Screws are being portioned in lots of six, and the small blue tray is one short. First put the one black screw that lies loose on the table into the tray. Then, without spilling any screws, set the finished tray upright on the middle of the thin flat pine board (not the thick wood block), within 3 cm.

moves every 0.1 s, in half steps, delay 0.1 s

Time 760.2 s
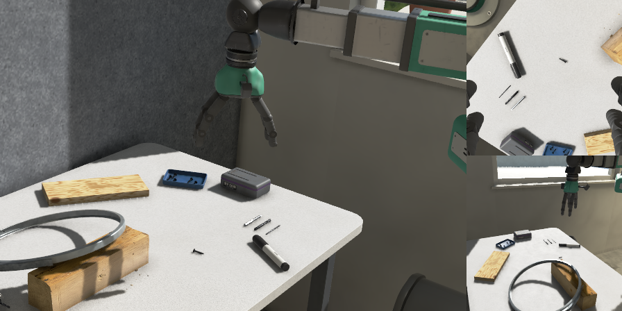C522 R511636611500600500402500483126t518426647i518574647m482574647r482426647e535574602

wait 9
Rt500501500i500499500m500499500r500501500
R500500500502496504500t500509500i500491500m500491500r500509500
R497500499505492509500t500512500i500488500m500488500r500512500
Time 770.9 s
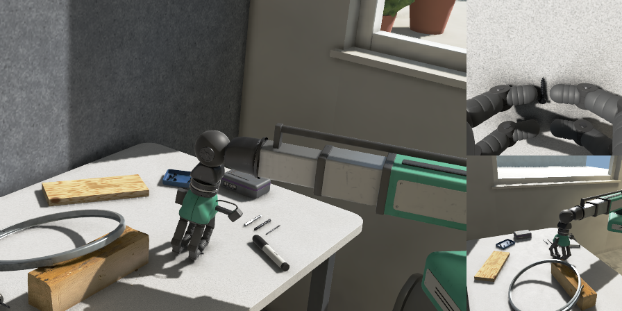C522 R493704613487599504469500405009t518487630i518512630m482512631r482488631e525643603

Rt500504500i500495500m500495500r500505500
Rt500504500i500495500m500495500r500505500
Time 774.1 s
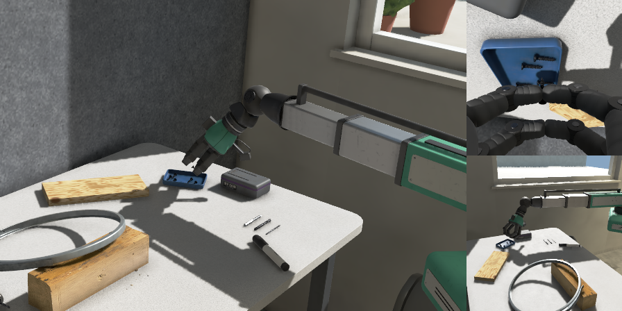C522 R487691698437578507488500401000t518492630i518506630m482506630r482494630e543643676

R500500509500500500500
hold
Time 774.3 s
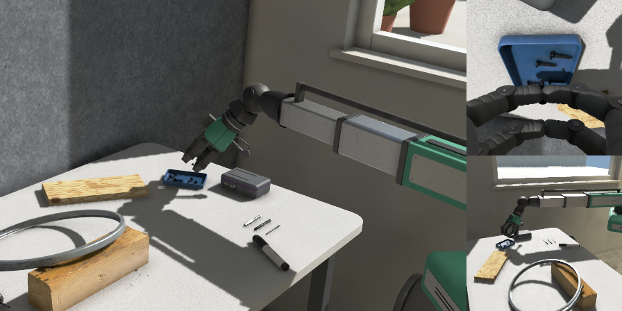C522 R486691701438578507489500401000t518492630i518506630m482506630r482494630e543643679

hold
hold
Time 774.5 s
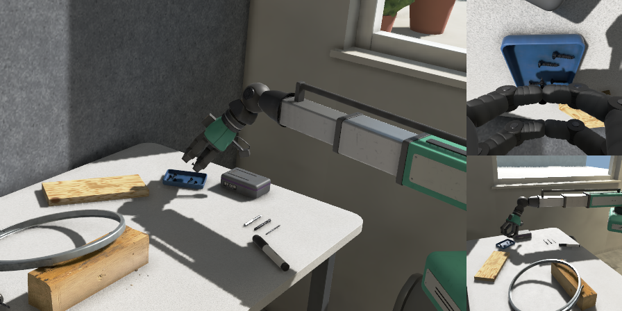C522 R487691701438578507489500401000t518492630i518506630m482506630r482494630e543643679

R489506501500500496500
R479512502500500491500
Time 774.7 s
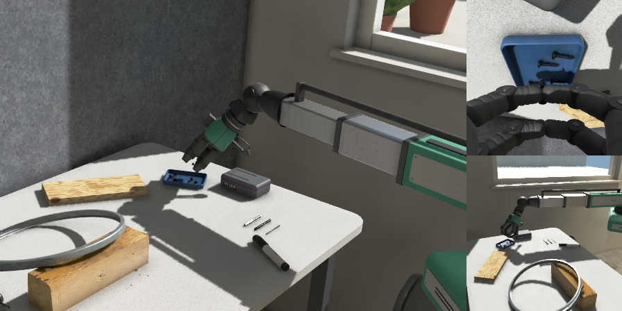C522 R487691701438578507489500401000t518492630i518506630m482506630r482494630e543643679

R466522504498500483500
R458528506496498475500
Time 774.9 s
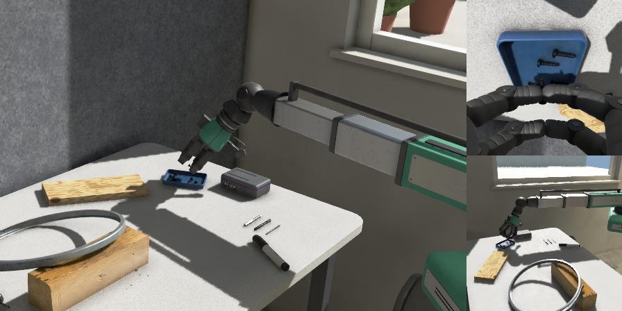C522 R484692702442581507489500401000t518492630i518506630m482506630r482494630e539643680

R464528505498498474500
R480522504498500479500
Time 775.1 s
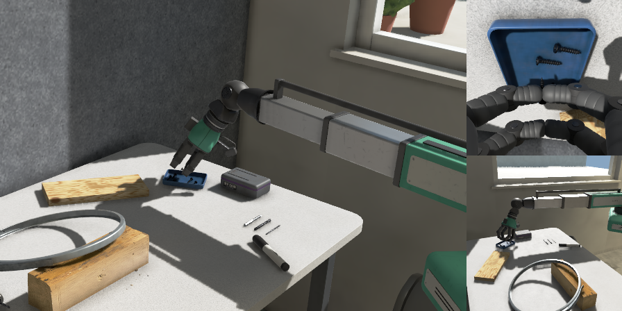C522 R479696702450587505490500401000t518492630i518506630m482506630r482494630e530643682

R491514500499500485500
R496510500499500489500
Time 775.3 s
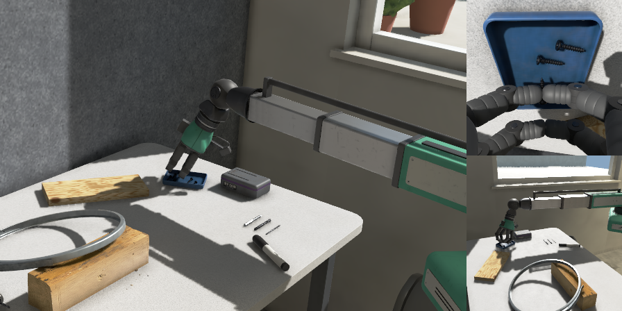C522 R478698703457590505490500401000t518492630i518506630m482506630r482494630e524643683

hold
hold
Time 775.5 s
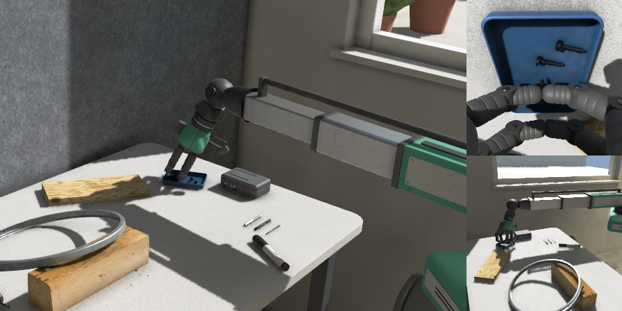C522 R477699703460591504490500401000t518492630i518506630m482506630r482494630e521643683

hold
Rt500502499i500496498m500496498r500504498
Rt500501499i500499499m500499499r500502499
Rt500499500i500501500m500501500r500499500
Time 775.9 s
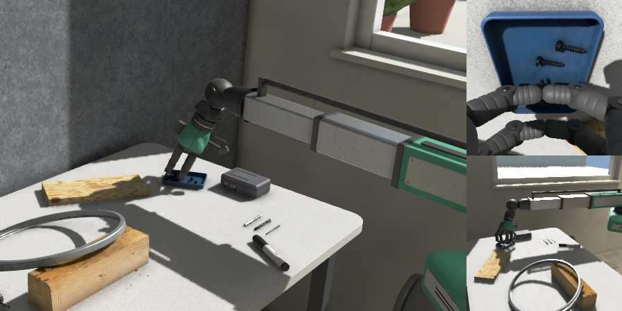C522 R477699703460591504490500401000t518492630i518506631m482506630r482494631e521643683

Rt500498500i500502500m500502500r500498500
Rt500496500i500505500m500504500r500496500
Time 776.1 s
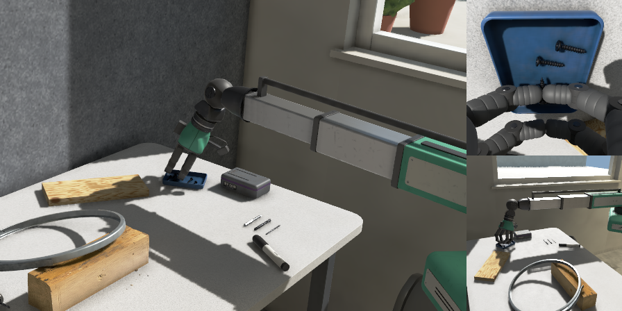C522 R477699703460591504490500401000t518491630i518506630m482508631r482493631e521643683

Rt500495500i500508500m500507500r500493500
hold
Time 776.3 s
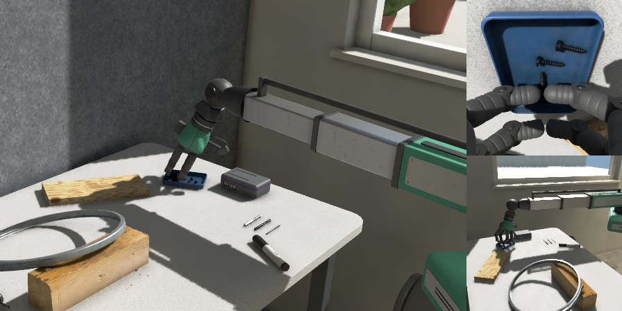C522 R477699703460591504490500401005t518489630i518509630m482510631r482491631e521643683

Ri500504500
Rr500498500
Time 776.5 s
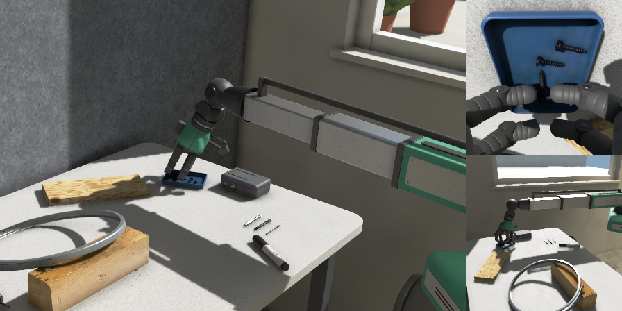C522 R477699703460591504490500401012t518486630i518514630m482514631r482487631e521643683

hold
hold
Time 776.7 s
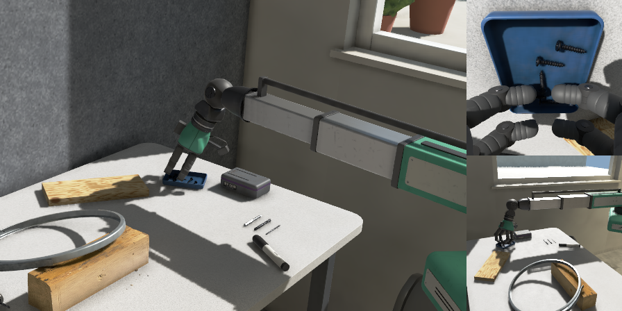C522 R477699703460591504490500401013t518486630i518514630m482515631r482486631e521643683

R502496499500500504500
R502492499501500511500
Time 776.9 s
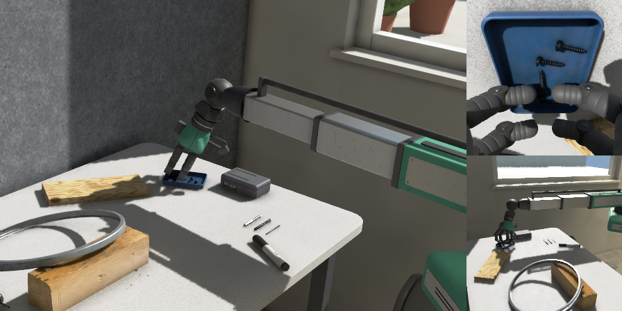C522 R477699703459591504490500401013t518486630i518515630m482515631r482486631e521643683

R509482500503500519500
R513474500502500526500
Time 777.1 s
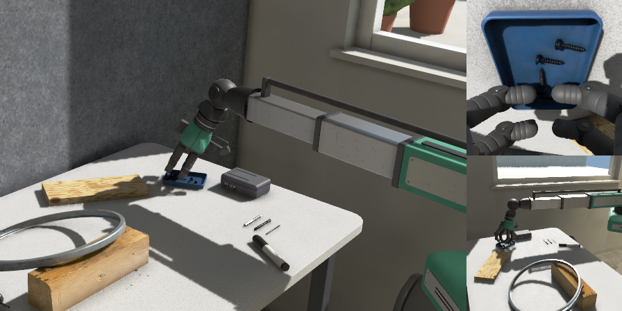C522 R478697703455589505490500401013t518486630i518515630m482515631r482486631e523643683

R519470497503502528500
R519472497504502525500
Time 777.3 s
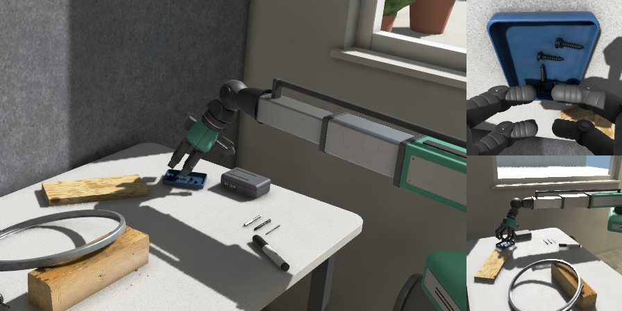C522 R479694702446584506490500401013t518486630i518515630m482515631r482486631e529643682

R515478499502500517500
R509488500501500511500
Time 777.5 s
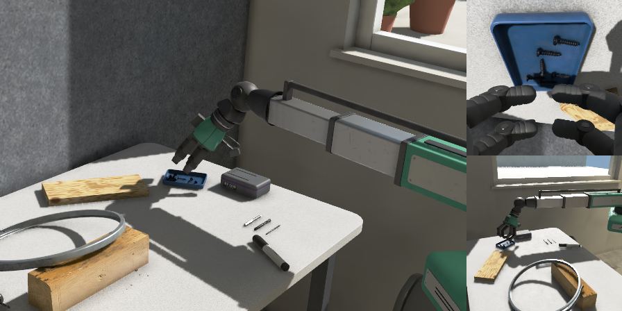C522 R481691702439579507489500401013t518486630i518515630m482515631r482486631e536643680

R504494500
hold
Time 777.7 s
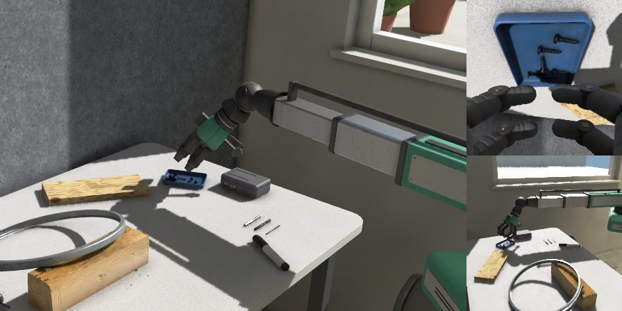C522 R482690702436577507489500401013t518486630i518515630m482515631r482486631e539643680

hold
hold
Rt500499500
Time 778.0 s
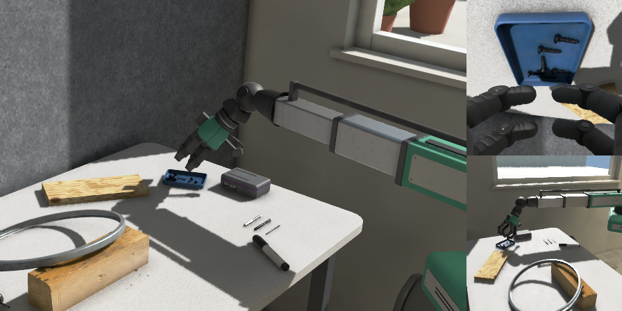C522 R482690702436577507489500401013t518486630i518515630m482515631r482486631e539643680

Rt500493507i500507507m500507506r500493506
Rt500477516i500525516m500525516r500475516
Rt500459516i500540516m500540516r500460516
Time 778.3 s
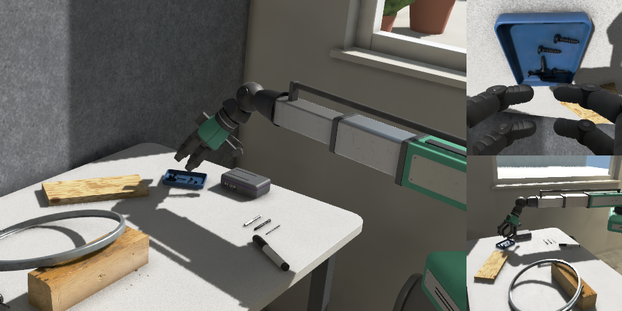C522 R482690702436577507489500401022t518481635i518519635m482519635r482482635e539643680

Rt500455509i500545509m500545509r500454509
Rt500466500i500531501m500532501r500468501
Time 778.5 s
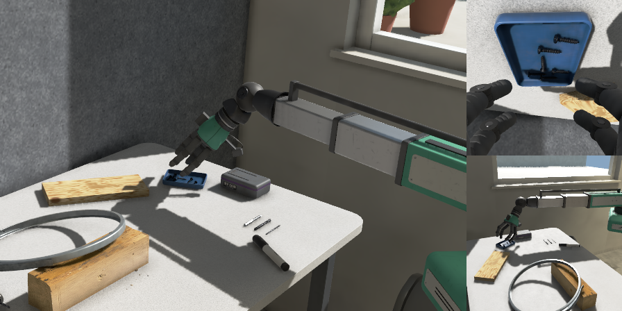C522 R482690702436577507489500401078t518453648i518546648m482546648r482454648e539643680

Rt500481498i500520498m500520498r500480498
Rr500491498
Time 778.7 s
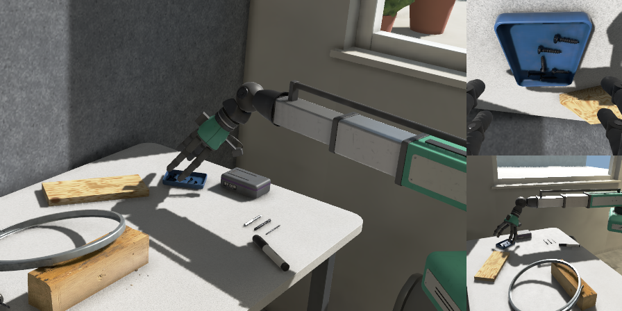C522 R482690702436577507489500401120t518431648i518567648m482567648r482433648e539643680

Ri500505499
hold
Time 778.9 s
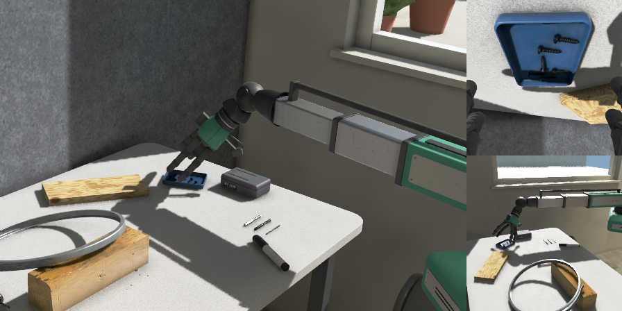C522 R482690702436577507489500401126t518426647i518573647m482574647r482427647e539643680

hold
R500496500
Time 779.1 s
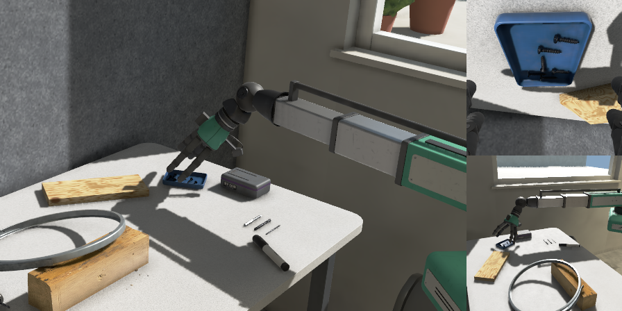C522 R482690702436577507489500401126t518426647i518574647m482574647r482427647e539643680

R500490500
R500490500
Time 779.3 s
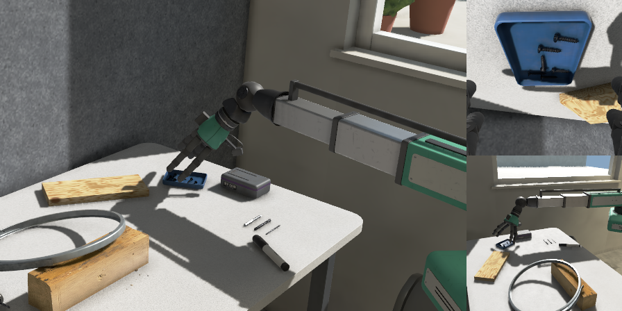C522 R482689702436577507489500401126t518426647i518574647m482574647r482427647e539642680

hold
hold
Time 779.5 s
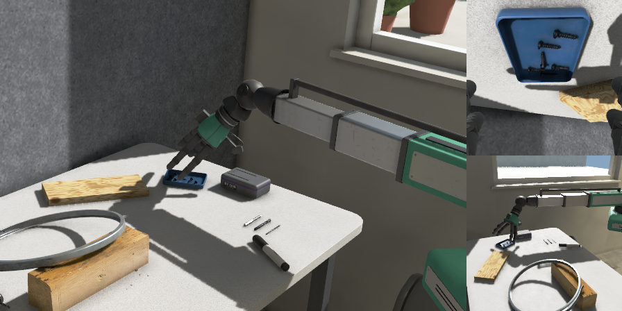C522 R482688702436577507489500401126t518426647i518574647m482574647r482427647e539641680

hold
R500502500499500498500t500504500i500497500m500497500r500503500
R498506501499500494500t500512500i500489500m500488500r500511500
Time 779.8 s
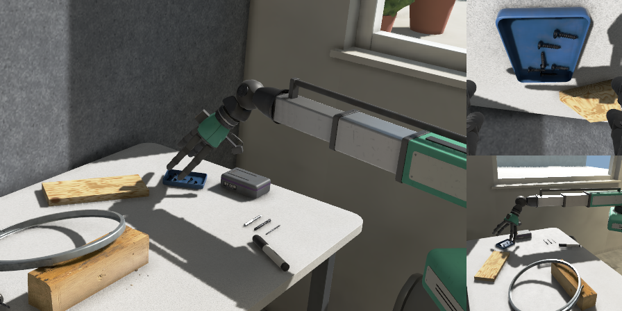C522 R482688702436577507489500401126t518426647i518574647m482574647r482427647e539641680

R496514500499500489500i500489500r500511500
R496518500497500486500t500509499i500490499m500490499r500510499
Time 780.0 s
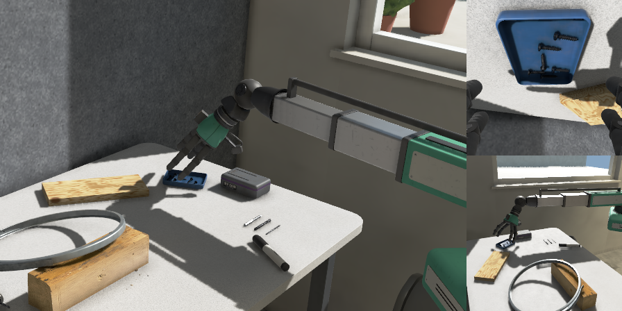C522 R482689702439579507489500401116t518434647i518566647m482566647r482434647e538641680

R497518499497500486500t500506499i500491499m500491499r500509499
R498514501498500488500t500506500i500496500m500496500r500504500
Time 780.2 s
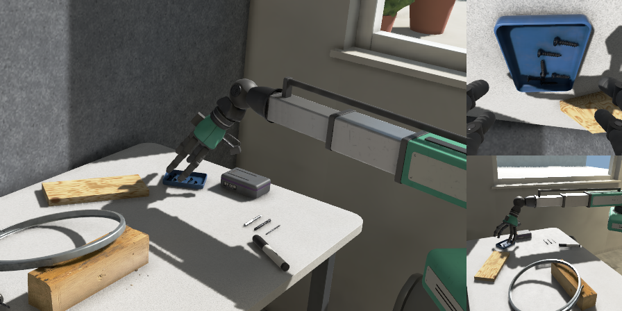C522 R482692702443582506489500401105t518439647i518560647m482560647r482440647e535641681

R498506501501500493500t500502500
R500502500t500505502i500484501m500485501r500516501
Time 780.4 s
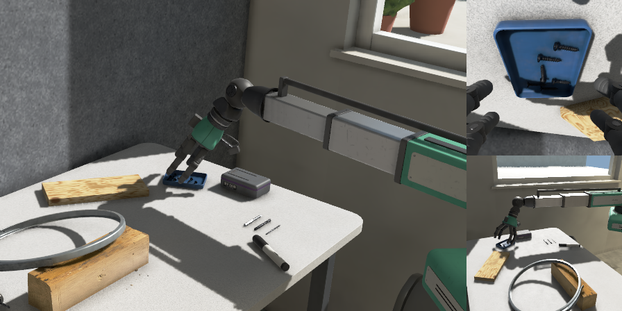C522 R481693702446584506489500401098t518443647i518557647m482557647r482443647e533641681

Rt500499500i500497500m500498500r500502500
Rt500506500i500492500m500492500r500508500
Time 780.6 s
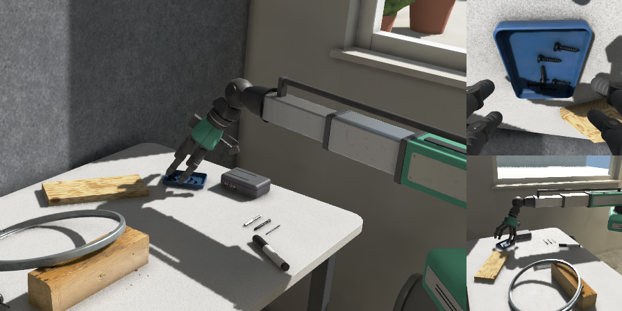C522 R481693702447584506489500401089t518445648i518550647m482550647r482451647e532641681

Rt500501499i500506499m500505499r500494499
R500508500e500508500
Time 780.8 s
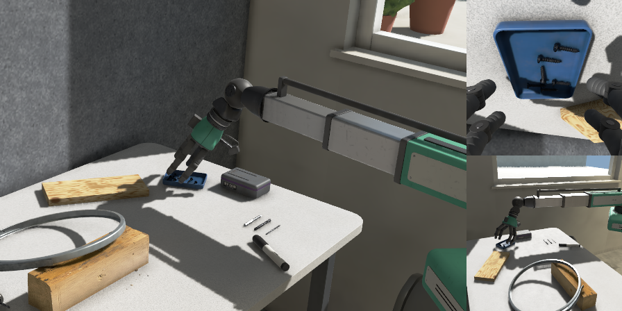C522 R481693702447584506489500401086t518447647i518549647m482549647r482451647e532641681

R500520500e500520500
R500526500e500526500
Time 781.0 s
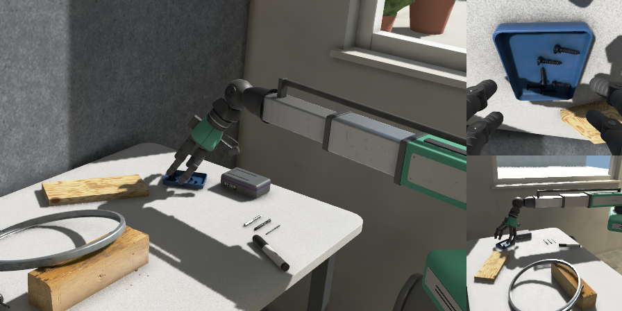C522 R481694702447584506489500401091t518446647i518553647m482553647r482447647e532642681

R500518500e500518500
Rm500501500
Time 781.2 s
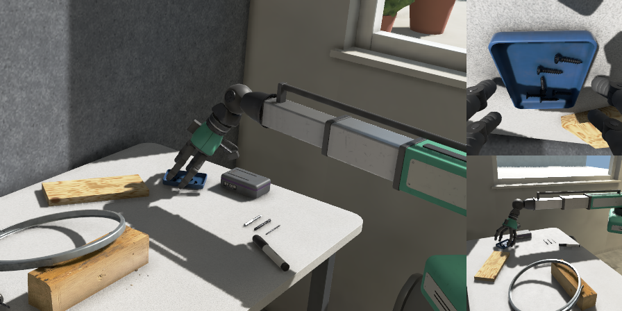C522 R481697702447584506489500401092t518446647i518554647m482554647r482446646e532645681

hold
hold
hold
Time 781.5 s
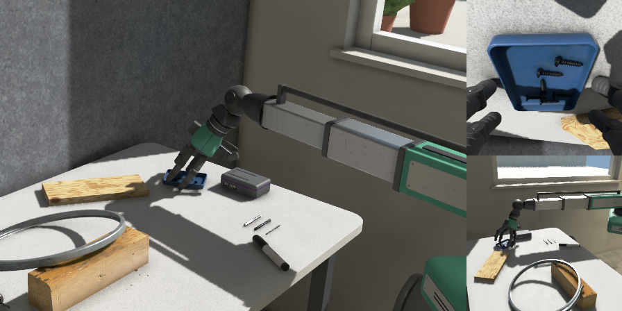C522 R481697702447584506489500401092t518446647i518554647m482554647r482446646e532645681

Rt500505500i500495500m500495500r500505500
Rt500512500i500488500m500488500r500512500
Ri500488500m500488500r500512500
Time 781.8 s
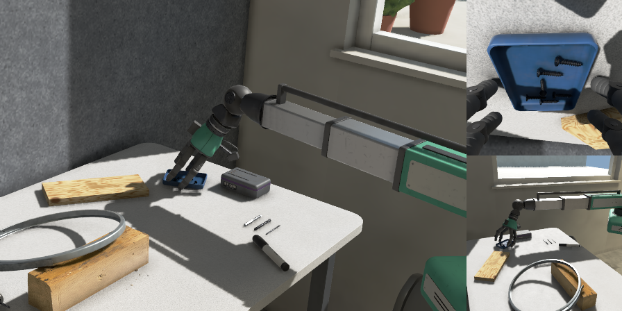C522 R481697702447584506489500401087t518449647i518552646m482552647r482448646e532645681

Rt500507500i500488500m500488500r500512500
Rt500496500i500499500m500494500r500506500
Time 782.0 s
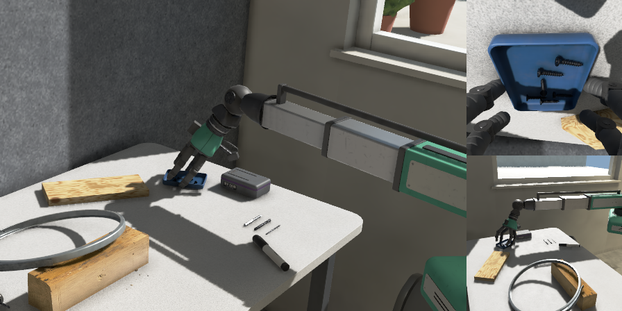C522 R481697702447584506489500401073t518456647i518545647m482543647r482457646e532645681

Rt500498500i500494500m500495500r500505500
Rt500504500i500488499m500491499r500509499
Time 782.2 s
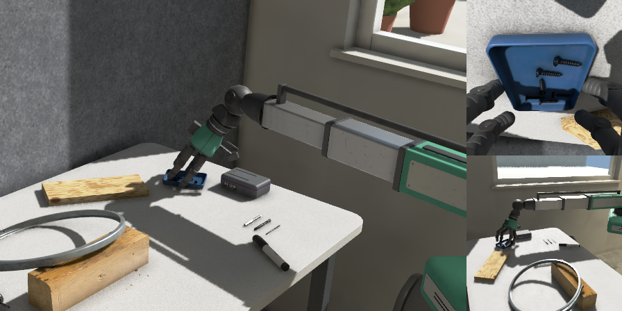C522 R481697702447584506489500401074t518454647i518544647m482539647r482461646e532645681

Rt500513499i500478497m500482497r500518497
Ri500481497m500485497
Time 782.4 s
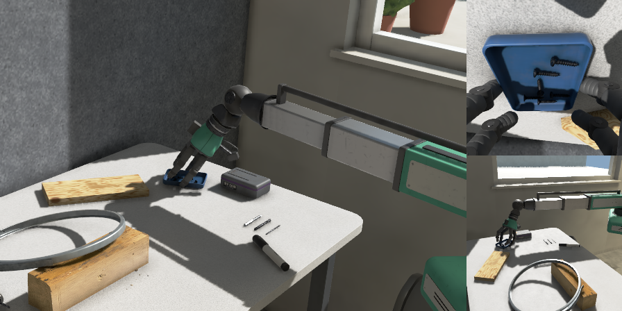C522 R481697702447584506489500401071t518453647i518540647m482534646r482466646e532645681

Rt500517499i500479497m500488498r500512498
Rt500516498
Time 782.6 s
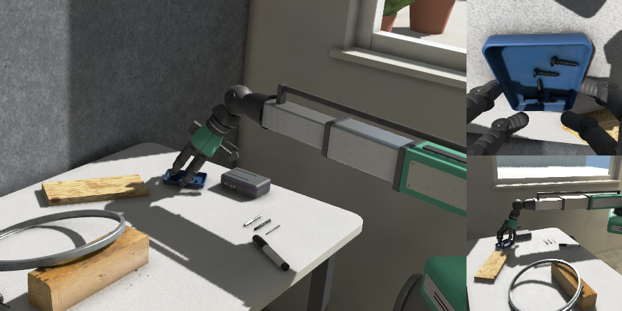C522 R481697702447584506489500401070t518454647i518540646m482523644r482477644e532645681

hold
Ri500478496m500499500
